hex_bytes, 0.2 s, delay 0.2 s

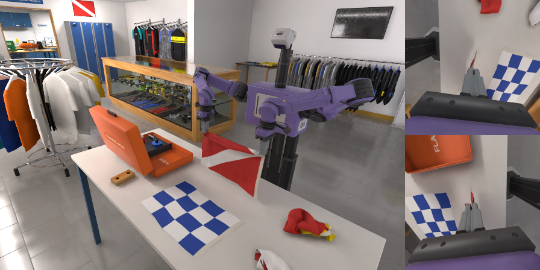R 26 511 1194, 0 100 -1, 71 0 70, 3. L 291 496 924, 0 100 0, -71 0 -70, 2. Base. Camera 776, 1 41 91, 100 -2 0

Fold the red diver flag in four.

800800800800800800FFF800800800800800800FFF800800800
